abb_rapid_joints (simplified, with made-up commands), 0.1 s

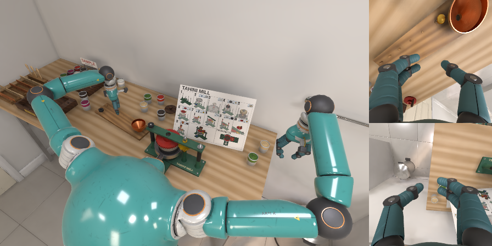R joints 103 98 -65 93 109 -111 -76, 399 -450 312, 0 0 -100, -15 99 0, 27, tips 0 -23 146, 12 21 146, -12 22 147. L joints 79 95 -64 101 -79 87 -109, 433 432 141, 0 0 -100, -70 -71 0, 42, tips 0 30 146, 12 -29 147, -12 -29 147. Torso joints 470. Base. Camera -187 -289 926, 64 30 -71, 45 -89 3
T_ROB_R: MoveAbsJ [102.6,98.3,-64.7,92.5,108.8,-111.3,-76.4], v10, fine, tool0;
T_ROB_R: g_MoveTo 27.1;
T_ROB_R: Set_thumb [0.0,-22.8,145.6];
T_ROB_R: Set_index [11.5,21.1,146.1];
T_ROB_R: Set_middle [-11.5,21.8,146.7];
T_ROB_L: MoveAbsJ [78.9,94.6,-64.2,100.5,-78.5,87.4,-108.8], v10, fine, tool0;
T_ROB_L: g_MoveTo 41.9;
T_ROB_L: Set_thumb [0.0,30.1,145.5];
T_ROB_L: Set_index [11.5,-29.1,146.7];
T_ROB_L: Set_middle [-11.5,-28.6,146.8];
Set_torso [470.0];
Set_base [0.0,0.0,0.0];

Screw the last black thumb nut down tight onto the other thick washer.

T_ROB_R: MoveAbsJ [102.6,98.3,-64.7,92.5,108.7,-111.3,-76.4], v10, fine, tool0;
T_ROB_R: g_MoveTo 27.2;
T_ROB_R: Set_thumb [0.0,-23.2,145.5];
T_ROB_R: Set_index [11.5,21.3,146.2];
T_ROB_R: Set_middle [-11.5,21.7,146.7];
T_ROB_L: MoveAbsJ [75.4,94.8,-65.2,91.2,-79.4,85.2,-106.8], v400, fine, tool0;
T_ROB_L: g_MoveTo 41.4;
T_ROB_L: Set_thumb [0.0,29.8,146.1];
T_ROB_L: Set_index [11.5,-29.3,146.7];
T_ROB_L: Set_middle [-11.5,-28.5,146.9];
Set_base [0.0,-0.1,0.0];
